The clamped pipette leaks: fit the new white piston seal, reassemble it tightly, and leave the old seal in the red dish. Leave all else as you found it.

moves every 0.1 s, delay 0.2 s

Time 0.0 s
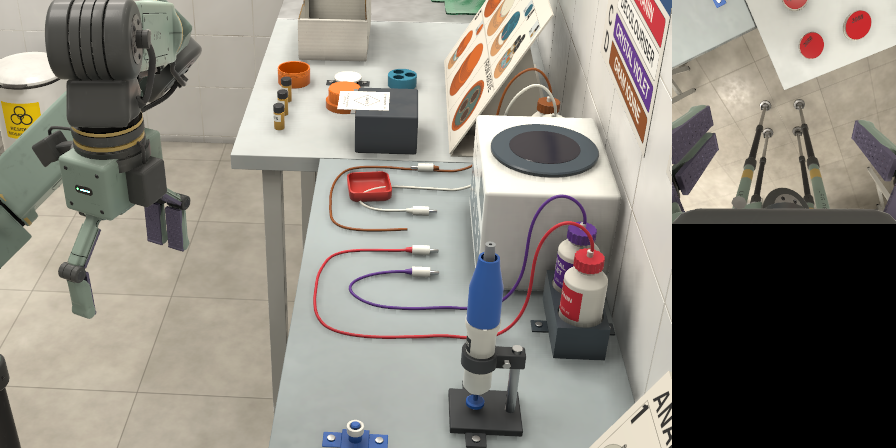C532 R443638448500600500454500411120e438613530

hold
B501501505
B505504518
B509508535
B513512552
B515515561
B516516566
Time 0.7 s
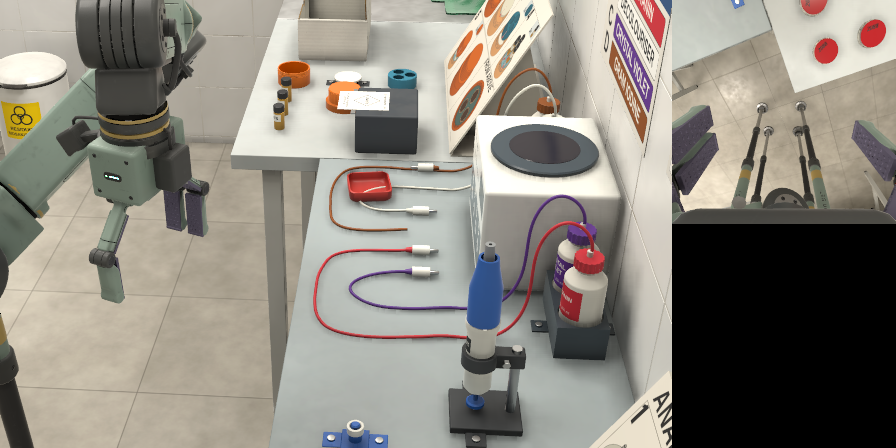C532 R450638456500600500460500408120e439613536

B516515564
B514513556
B510510542
B506506524
hold
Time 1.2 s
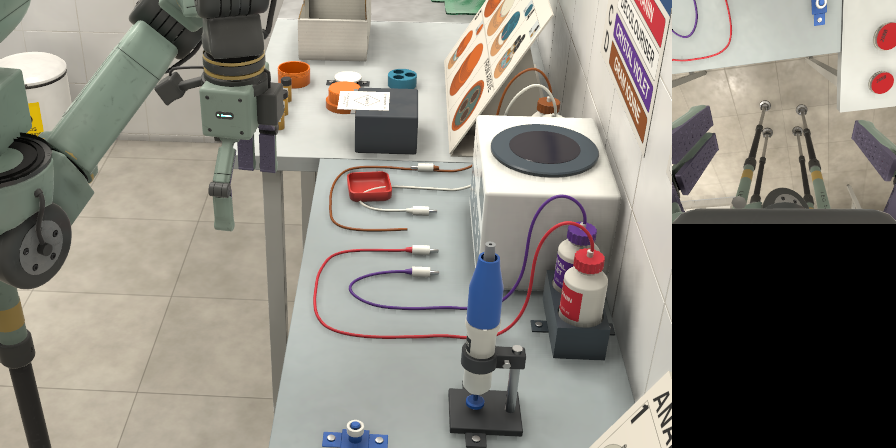C532 R469638488500600500481500402120e441613564

hold
hold
hold
hold
hold
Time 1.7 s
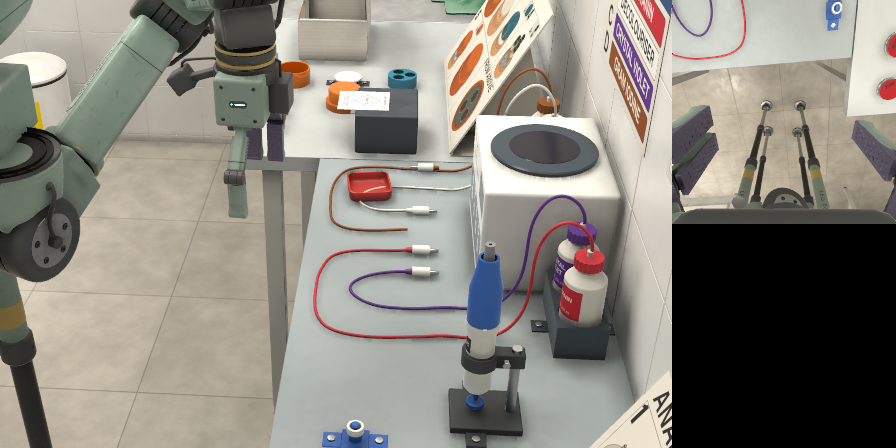C532 R470638492500600500484500401120e441613569

hold
R513503495500500500460
R528507490500500500460
R543511483500500500460
R552513480500500500460e528500476
R556514478500500499460e530501472
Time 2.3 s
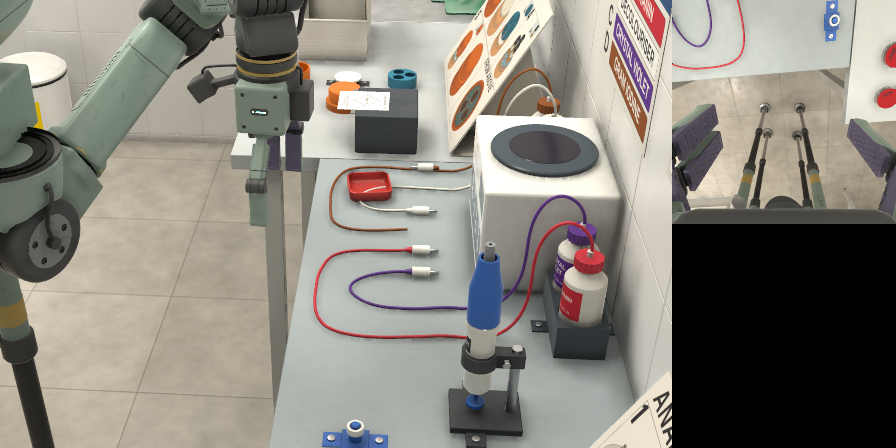C532 R478640489500600500484500401110e444613567

R558515478500500499467e530504471
R559516478
R559518479
R557522481
R555526484
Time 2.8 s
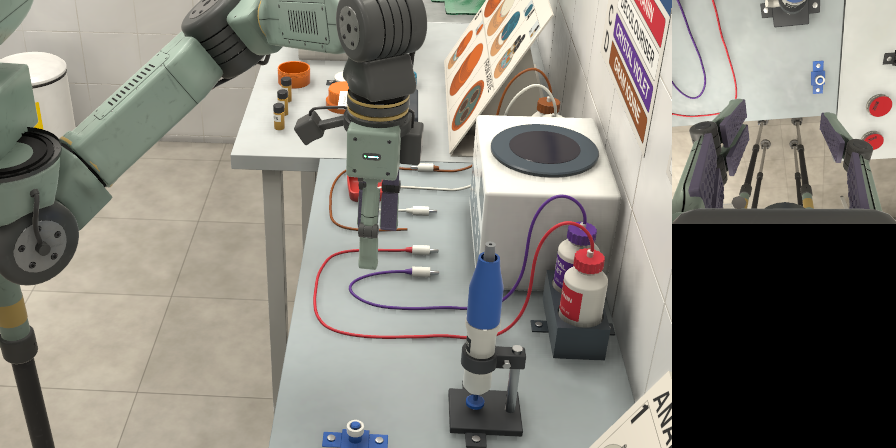C532 R510648477498600500483500401064e463616548

R550529488
R542529492
R530524495
R520516496
R510508498
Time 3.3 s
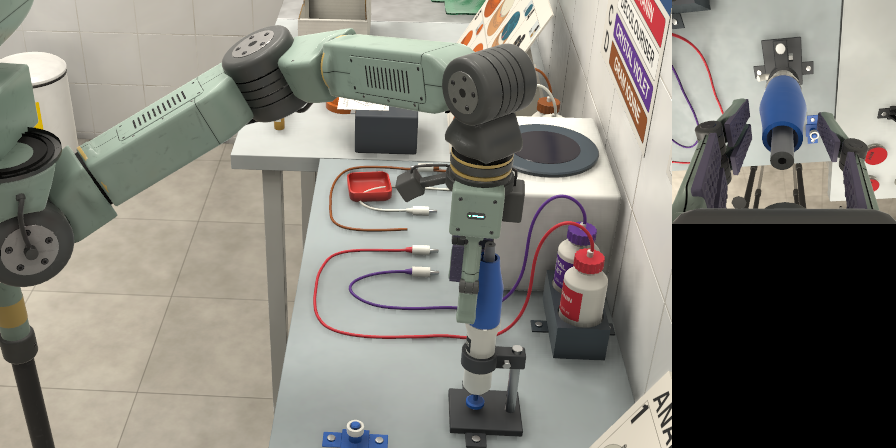C532 R532660472499600500483500401064e473623536

hold
hold
hold
R500499500
R499497501500500500460
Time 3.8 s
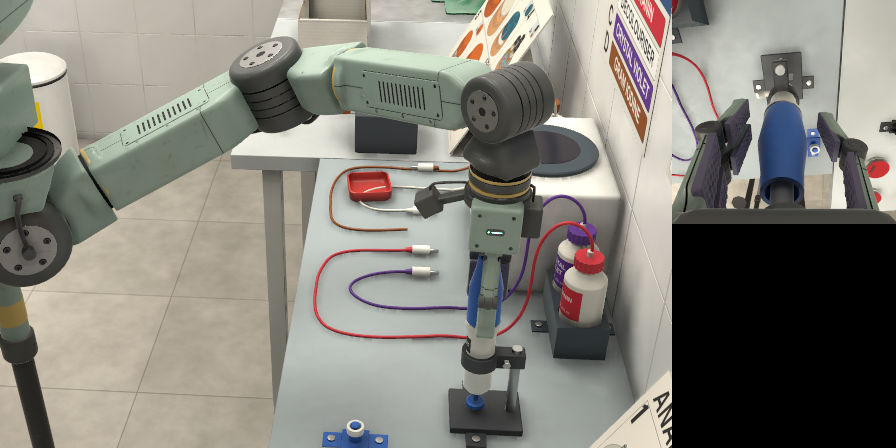C532 R536664471500600500483500401064e476626534

R499498501500500500460
R499499500500500500460
R500500500500500500463
R500500500
hold
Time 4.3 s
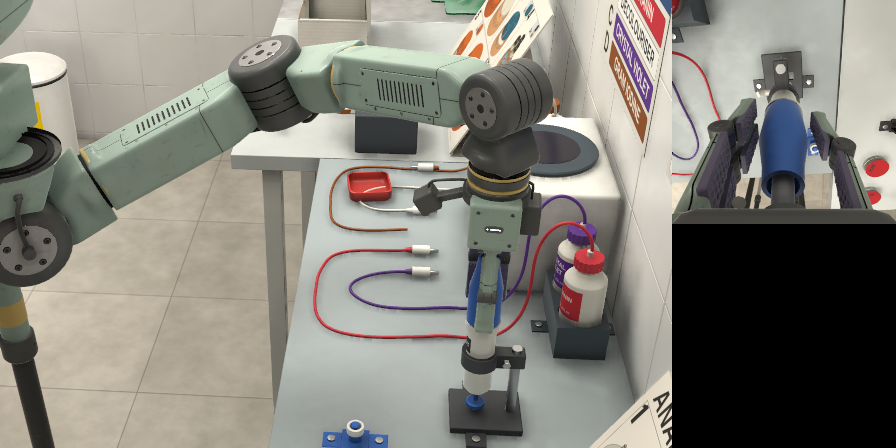C532 R535663471500600500483500401047e475625534

hold
hold
hold
hold
hold
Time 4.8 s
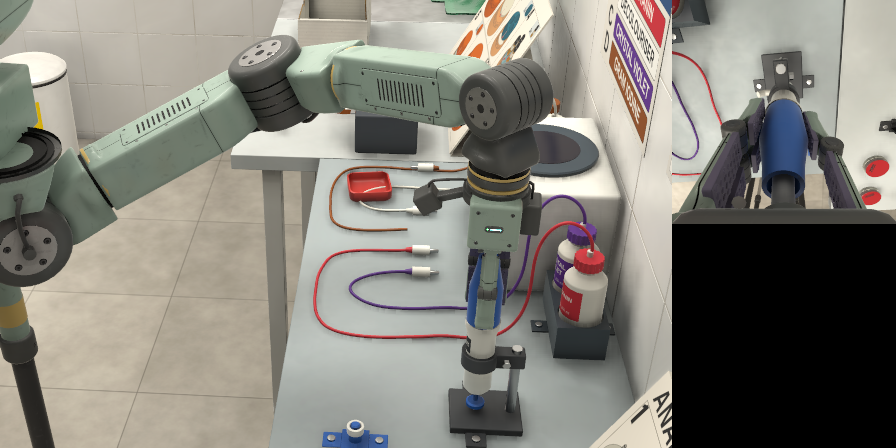C532 R535663471500600500483500401036e475625534

R500497500
R500494500
R500491500
R500488500
R499488500
R500493499
hold
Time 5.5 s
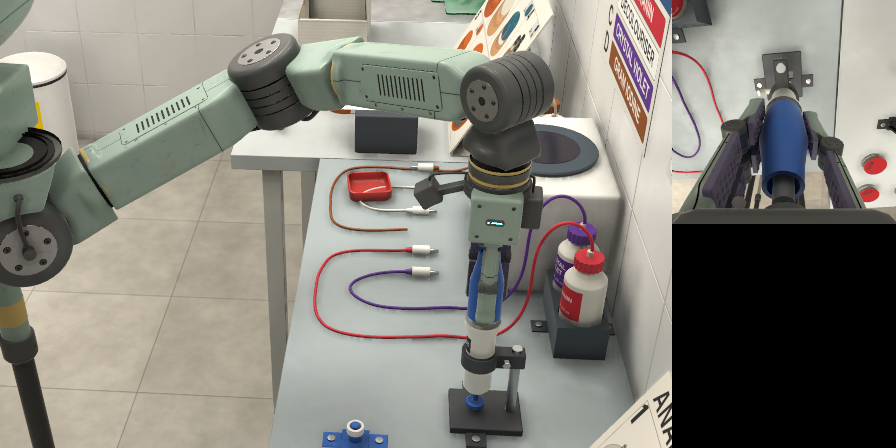C532 R535660471500600500484500401035e475624533

R500498500
hold
hold
R500485500
R500468500
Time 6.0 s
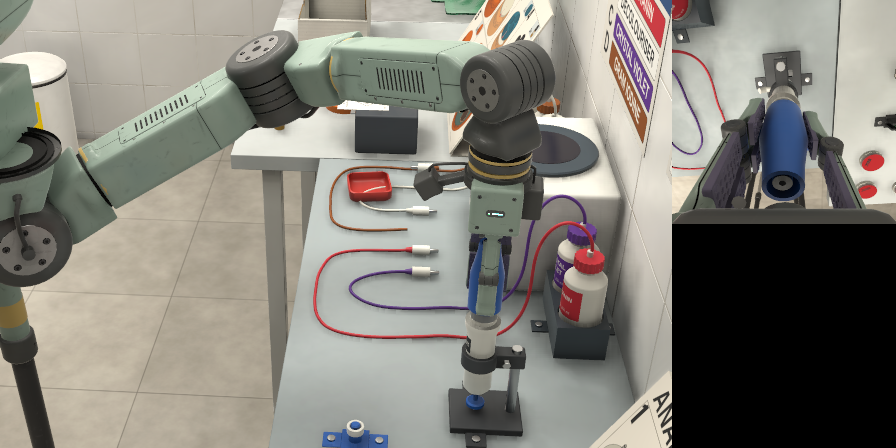C532 R535658471500600500483500401035e475623533

R499453500
R499448500
R498458502
R494472505
R485487515
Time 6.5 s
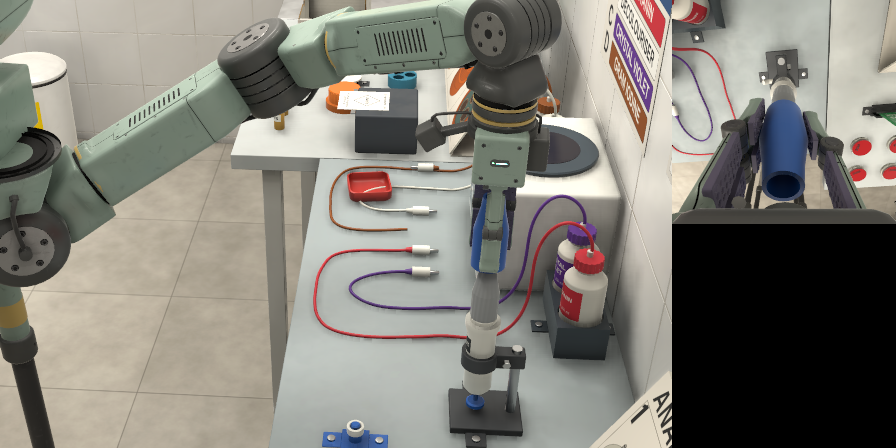C532 R535641471500600500483500401035e473616526

R474497526e482493539
R465506536
R461515539
R465532534
R473549527
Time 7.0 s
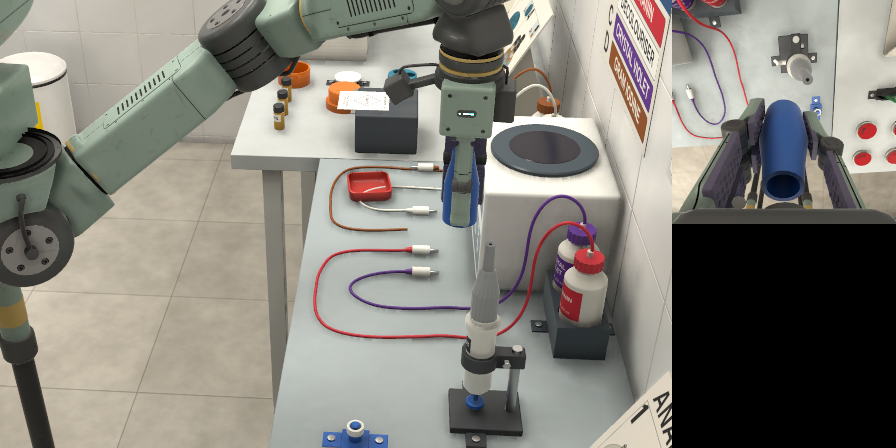C532 R526635481501600500483501401035e466611537

R481561519
R488563513
R492566508e495528525
R494564505
R496564503
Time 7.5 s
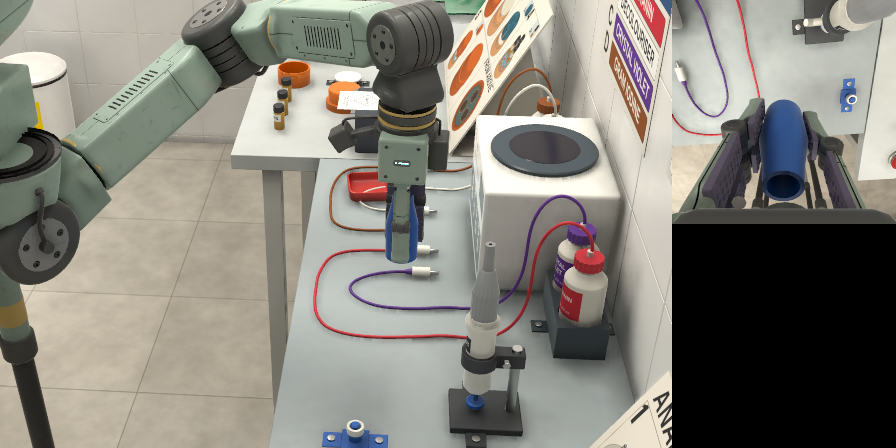C532 R512662494500600500483500401035e458625563

R498564502
R499555501
R499543500
R500526500
R500514500
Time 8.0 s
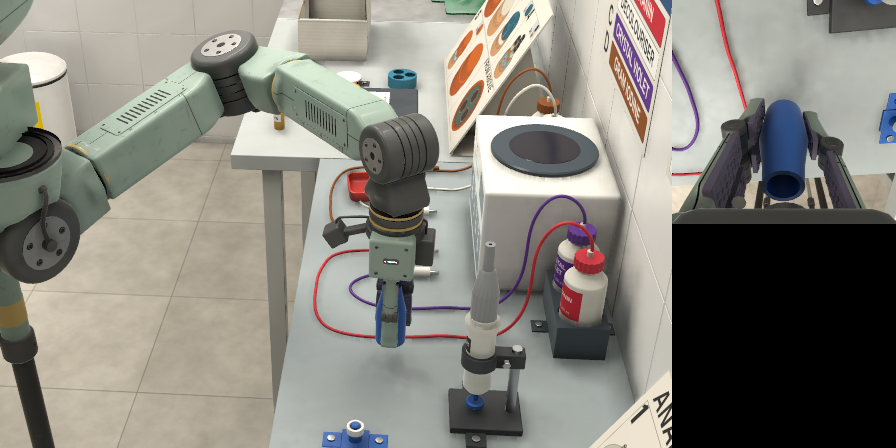C532 R511691495499600500483500401035e458637568

R500505500
hold
hold
R500501500500500500520
hold
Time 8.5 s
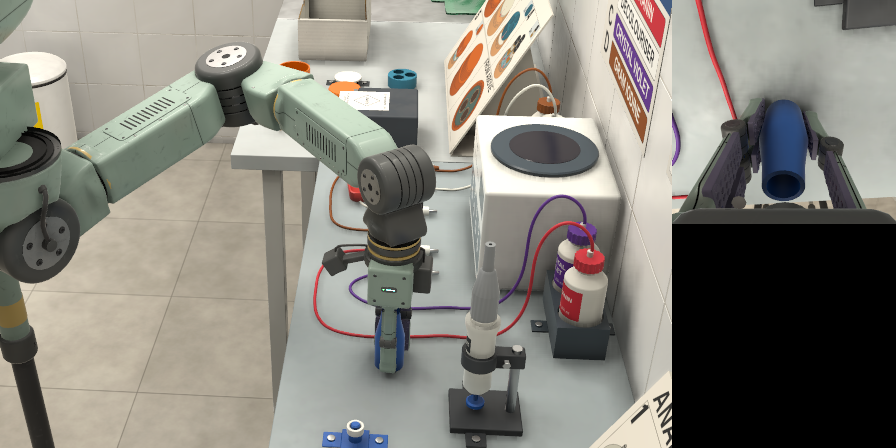C532 R511699495500600500483500401035e459641569

hold
hold
hold
hold
R500491500
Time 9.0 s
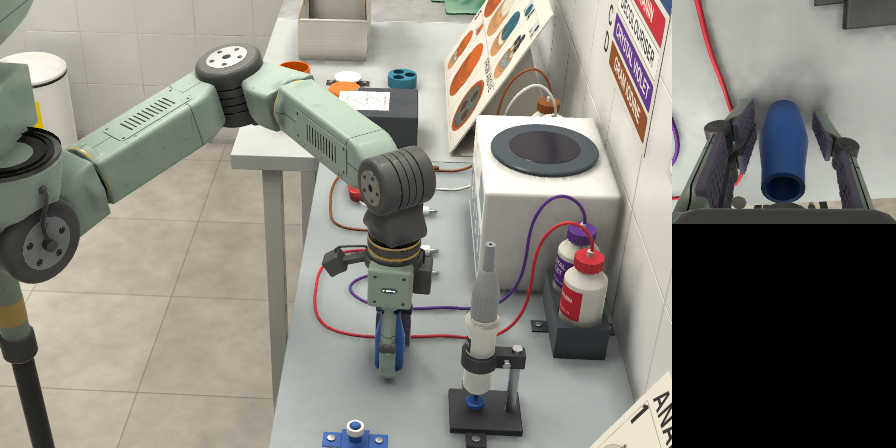C532 R511699495500600500483500401056e459641569

R500475500
R500456500500503500490
R500442500500507500500
R505436496500510500500
R512435488500511500500
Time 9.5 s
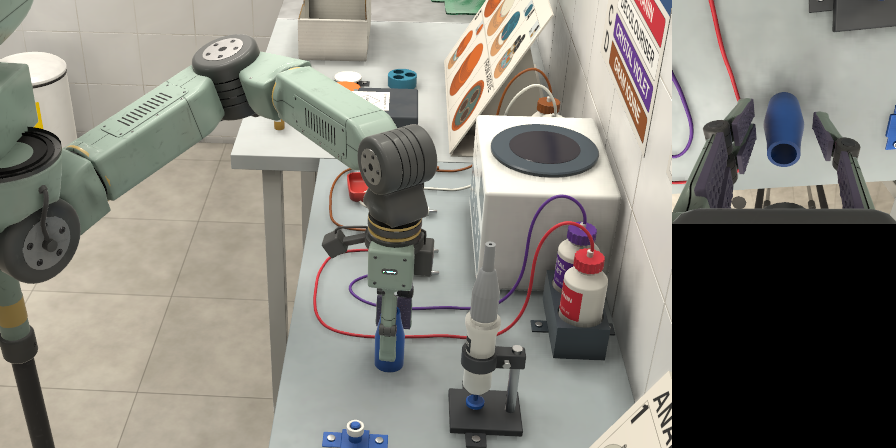C532 R511690495500600500482500402056e458637568

R520439479500511500500
R527444472500512500500e521474456
R532449468500512500500e523476448
R536451465501511500500
R534457467501510499500
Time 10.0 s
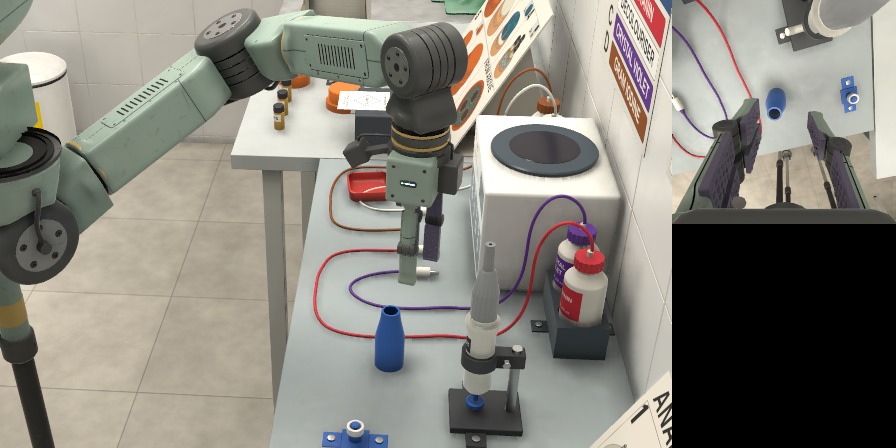C532 R520655486500600499462499408046e466621549

R530466471500509499500
R522482479500508499500
R513504487500506499500
R507529495500506499500
R504549499500508499500
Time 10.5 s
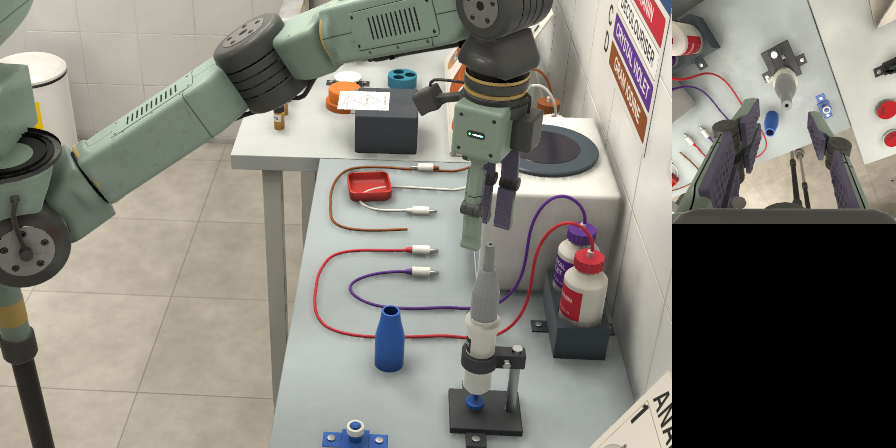C532 R534638473499600500448499415046e473616527

R502554500500508500500
R500546499500506500500
R499530499
R500513500
hold
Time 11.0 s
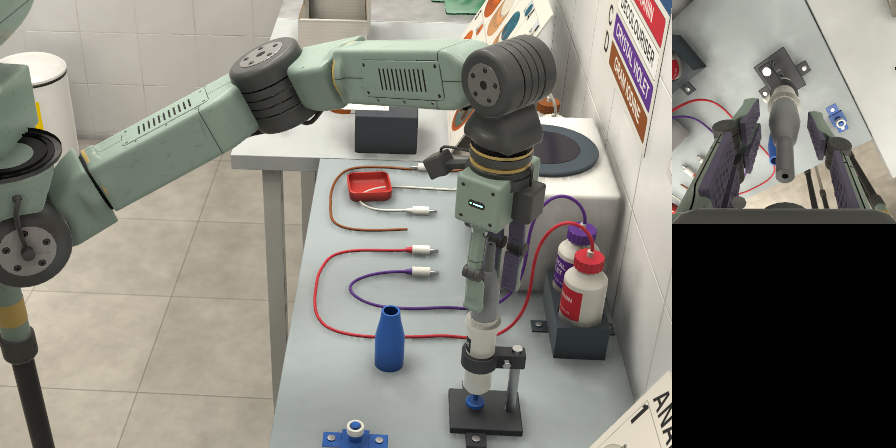C532 R535659471500600500438500422046e476626533

hold
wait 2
R499500500
R499500501500501500468
hold
R499500500500500500500
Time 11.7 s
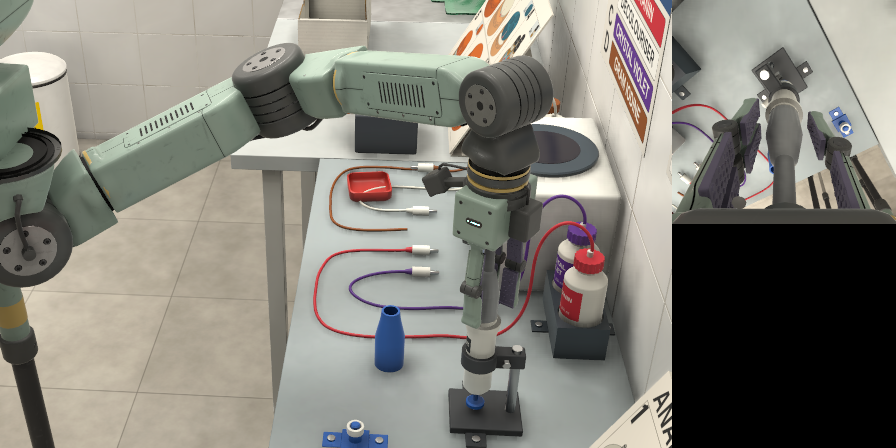C532 R535662471500600500437500422046e476628534

hold
R500500500
hold
hold
hold
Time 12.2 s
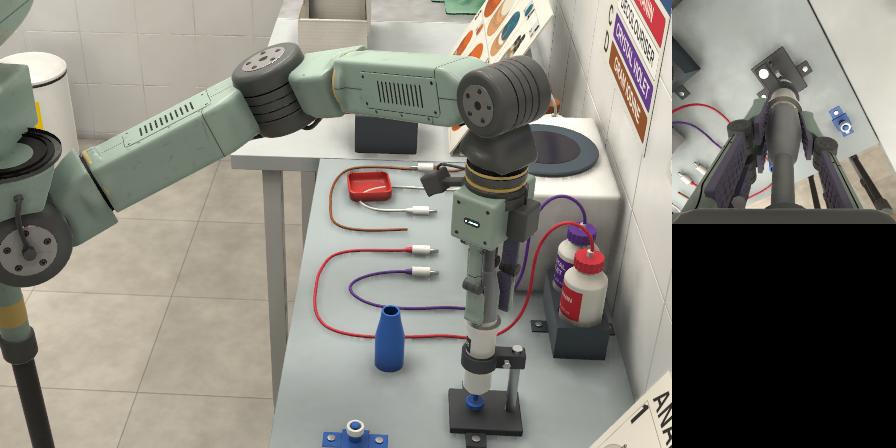C532 R535662471500600500437500422028e476628535

R500499500500496500500
R500499500500477500500
R500499500500456500500
R500499500500444500500
R500499500500441500500e494487500
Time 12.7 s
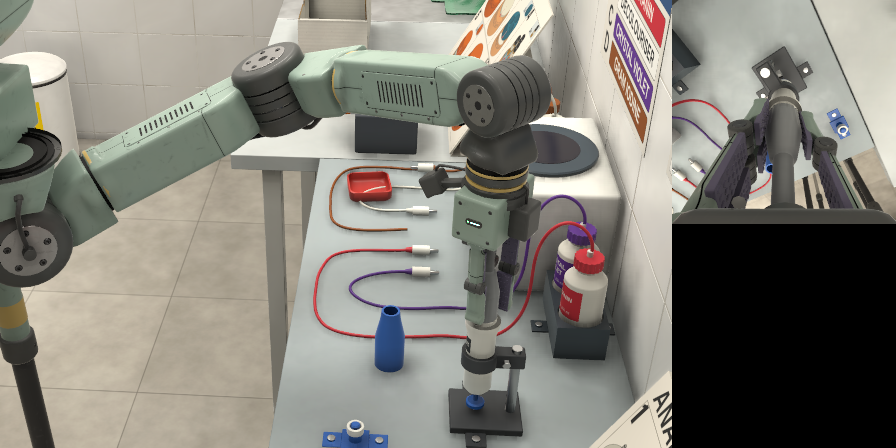C532 R535662471500600500447500415028e476627535

R500499501500442500500
R500499501500441500500
R500499501500441500500
R500499501500441500500e497494499
R500498501500441500500e499498500
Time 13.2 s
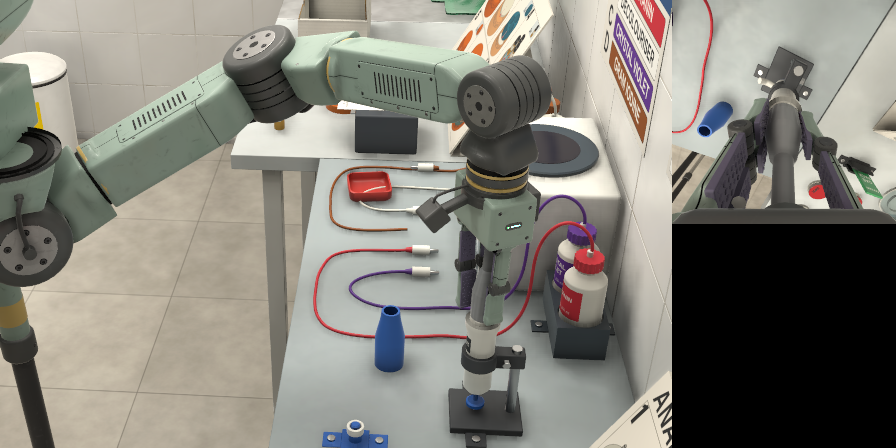C532 R535662471500600500544500410028e474622534

R500498501500442500500
R500498501500442500500e500501501
R500498501500441500500
R499498501500442500500e499498500
R499498501500441500500e500501501
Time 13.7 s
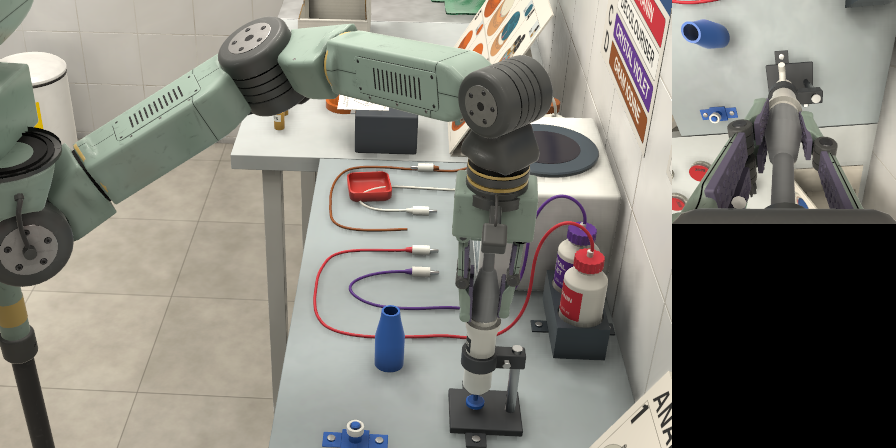C532 R535662471500600500600500495028e473620534

R499498501500443500500
R499498501500442500500e499500501
R499498500500442500500e500501500
R499498500500442500500
R499497500500441500500e500501501
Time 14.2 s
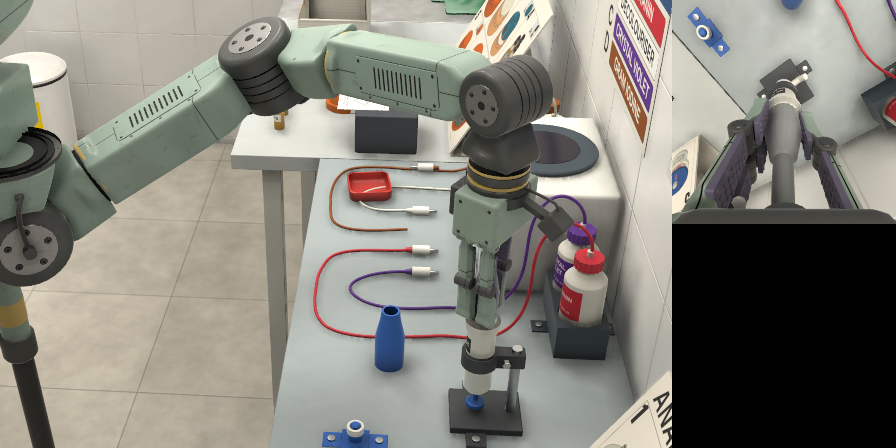C532 R535662471500600500555500583028e473619534

R499497500500441500500
R499497500500441500500e499499500
R500497500500441500500e500501500
R500497500500442500500
R500497500500442500500e500500500
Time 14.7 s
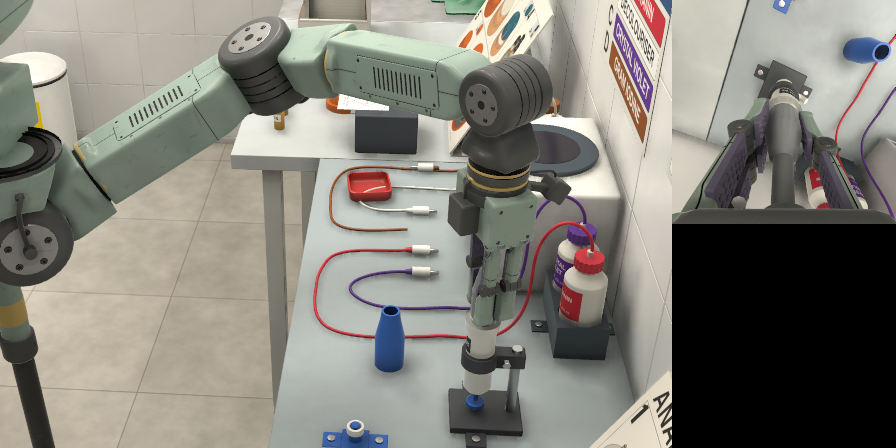C532 R535662472500600500456500590028e472619534

R500497500500441500500e500501500
R500497500500442500500
R500497500500441500500
R501497500500446500500
R501497500500464500500
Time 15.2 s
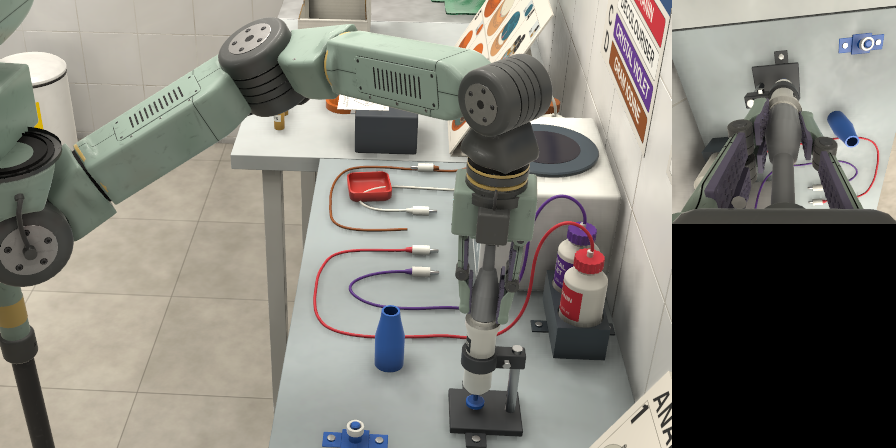C532 R535662472500600500400500507028e472619534

hold
hold
R501497500
R501497500500500500510
hold
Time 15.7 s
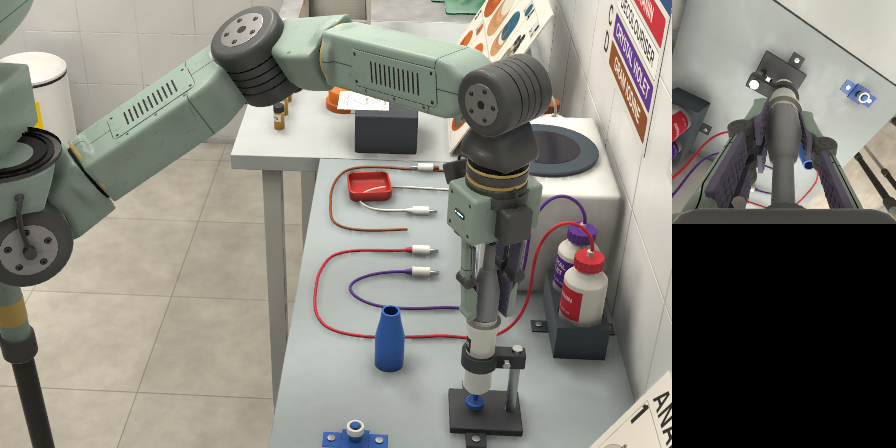C532 R535662471500600500410500457028e471616533

hold
hold
R500501500500504500500
R500500500500523500500
R500500500500544500500
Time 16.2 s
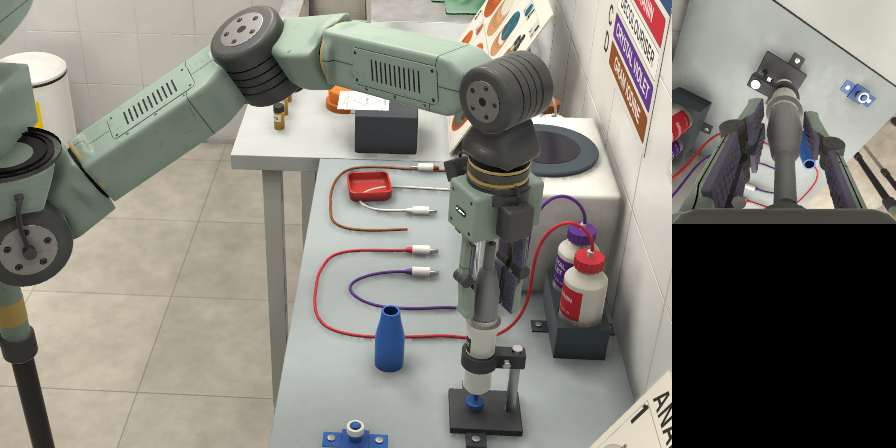C532 R535661471500600500410500457038e471616533

R500500500500556500500
R500501500500559500500
R500500500500559500500
R500501500500559500500
R500500500500558499500
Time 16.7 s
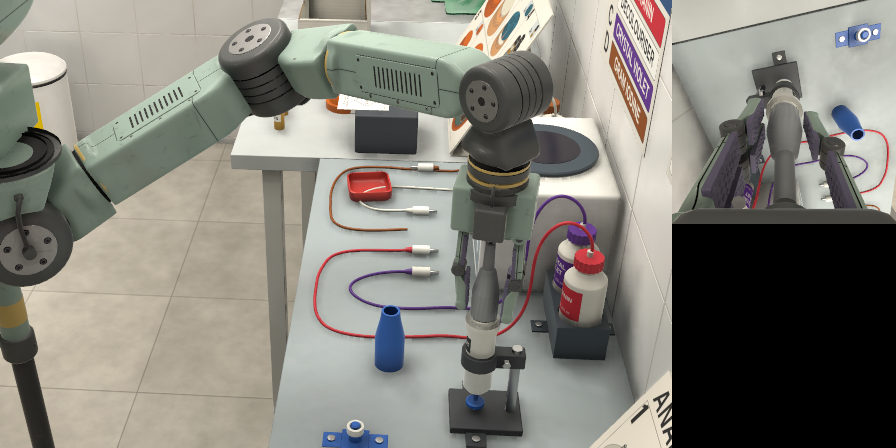C532 R535661471500600500412500547038e473621534

R500501500500558500500e505513502
R500500501500557500500
R500501500500559500500
R500500500500558500500
R500500499500559500500
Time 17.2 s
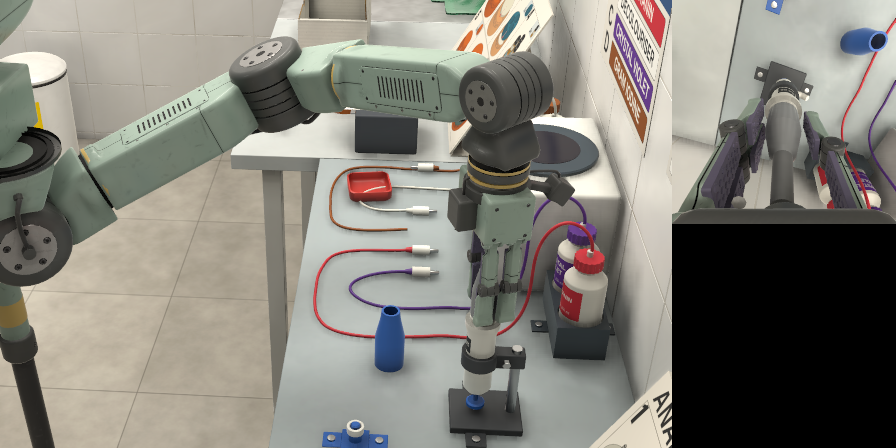C532 R535661472500600500485500599038e475626534

R500500499500559500500
R500501500500559499500
R500500500500558499500
R500500500501558500500e499498499
R500500500501559500500
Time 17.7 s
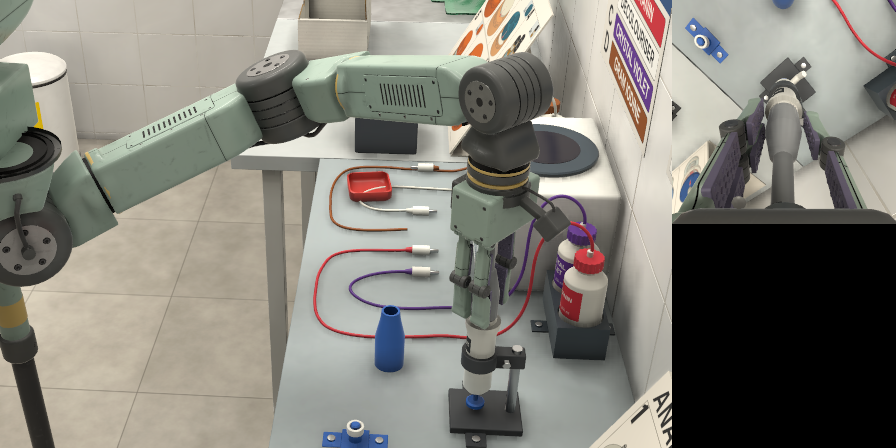C532 R535661471500600500578500563038e477630534

R500500500500559500500
R500501500500558500500e501502500
R500501500500559500500e498495501
R499500500500558500500
R500500500500559500500
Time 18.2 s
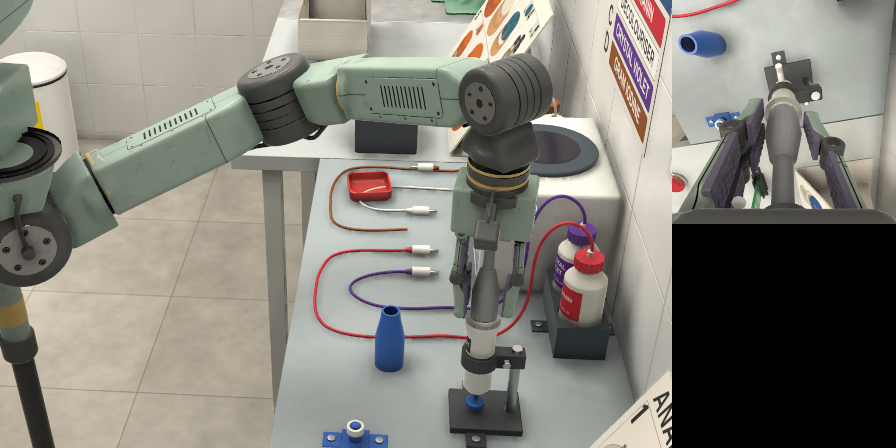C532 R535662471500600500593500465038e478630534

R500500500500558500500
R500500500500558500500e499497500
R500500500500559500500
R500500500500558500500
R500501500500558500500
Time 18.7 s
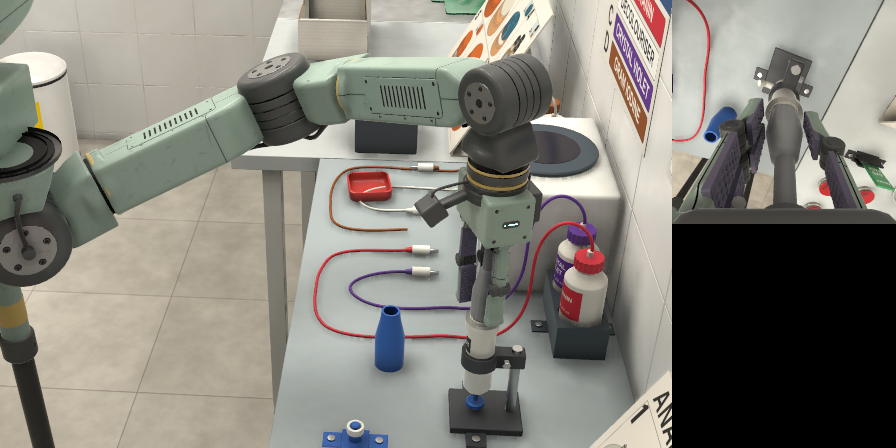C532 R535662472500600500505500400038e477630534

R500500500500554500500
R500500500500535500500
hold
hold
R500500500500500499476
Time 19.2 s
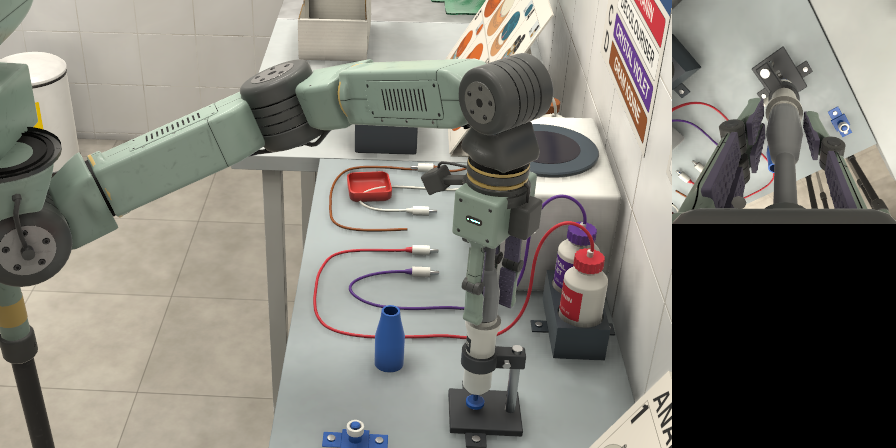C532 R535662471500600500437500422038e478633534

hold
hold
hold
hold
hold
